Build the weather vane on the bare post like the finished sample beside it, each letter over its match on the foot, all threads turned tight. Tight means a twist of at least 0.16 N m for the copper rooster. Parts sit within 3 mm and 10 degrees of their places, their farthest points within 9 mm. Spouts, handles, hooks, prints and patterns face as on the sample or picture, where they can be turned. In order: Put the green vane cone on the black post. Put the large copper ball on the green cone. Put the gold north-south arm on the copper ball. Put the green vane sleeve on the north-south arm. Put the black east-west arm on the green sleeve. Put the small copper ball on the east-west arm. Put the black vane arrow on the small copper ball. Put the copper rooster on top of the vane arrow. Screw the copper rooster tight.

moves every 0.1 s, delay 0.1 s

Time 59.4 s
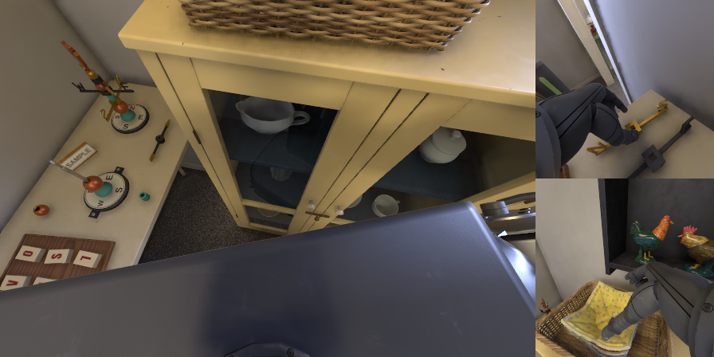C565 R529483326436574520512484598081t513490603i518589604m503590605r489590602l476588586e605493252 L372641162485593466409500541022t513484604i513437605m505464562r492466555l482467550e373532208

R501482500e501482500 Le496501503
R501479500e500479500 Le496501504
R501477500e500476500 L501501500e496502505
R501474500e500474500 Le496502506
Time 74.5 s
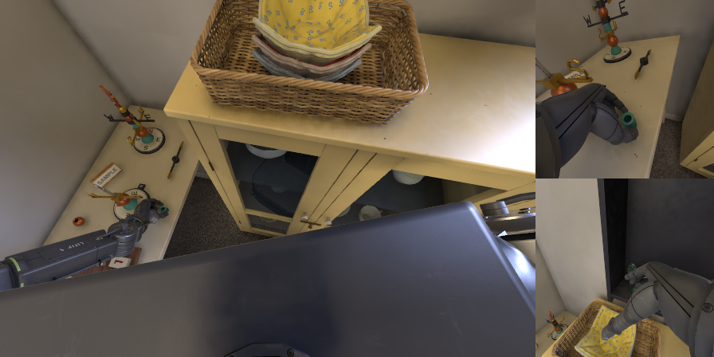C565 R529483326436574520512484598081t513490603i518589604m503590605r489590602l476588586e605493252 L406682303534591523556500417016t513481604i513441605m505464562r492466555l482467550e379583236

Lt500496500i500505500
Lt500496500i500505500
Lt500496500i500505500
Lt500499500i501505500
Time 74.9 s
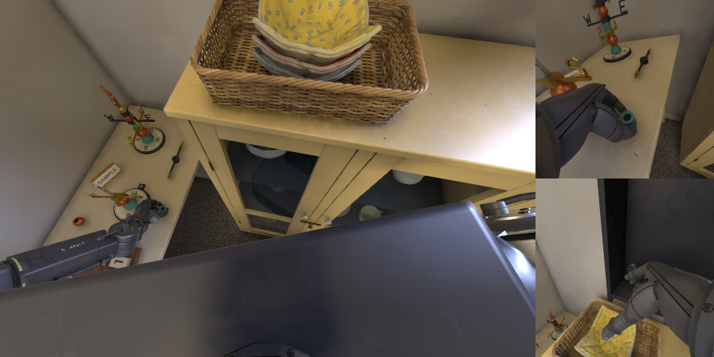C565 R529483326436574520512484598081t513490603i518589604m503590605r489590602l476588586e605493252 L406683303534591523556500417010t513477604i513446606m505464562r492466555l482467550e379584236

Lt500496499i501505499
Lt501490497i502510496m500500498r500500498l500500498
Lt501484495i502514494m500500497
L501498499r500500497l501500498
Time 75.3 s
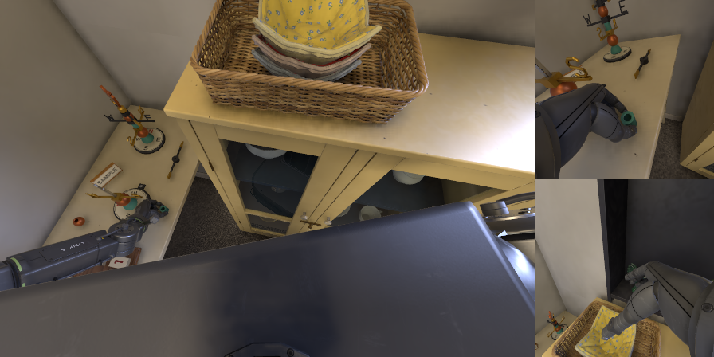C565 R529483326436574520512484598081t513490603i518589604m503590605r489590602l476588586e605493252 L406683303534591523556500417008t513476604i514448605m505464561r492466554l482467549e379584236

L501495499m500500497l501499498
L502490499m500500497r500500498
L507481498r500500498l500500498
L512469497t502486496m500500497r500500498l500500498
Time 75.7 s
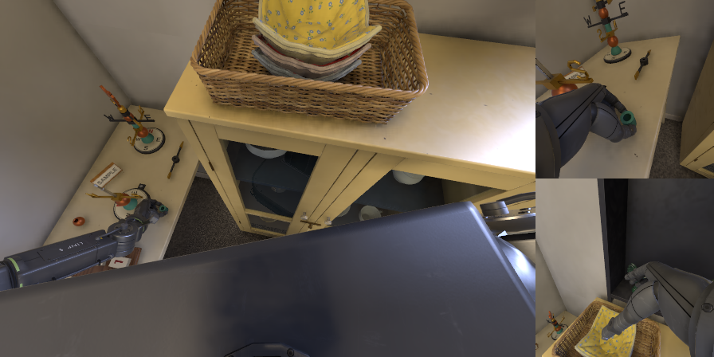C565 R529483326436574520512484598081t513490603i518589604m503590605r489590602l476588586e605493252 L407681302534591523556500417007t512476604i513448605m506463558r492466552l483466546e379583236

L516454497
L515441497m500500497r500500498l500500498
L511432498
L505427498
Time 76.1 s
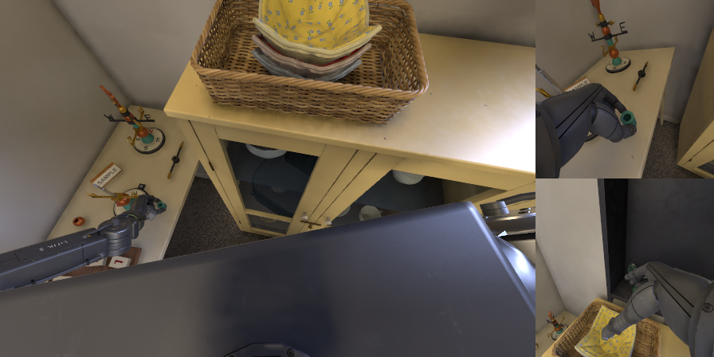C565 R529483326436574520512484598081t513490603i518589604m503590605r489590602l476588586e605493252 L411667302533592523557500418007t513476604i513448605m506463554r492466550l482466544e375576233

L500424499t502485496m500499499r500499498l500499499
L491426501
L478431503
L462442506
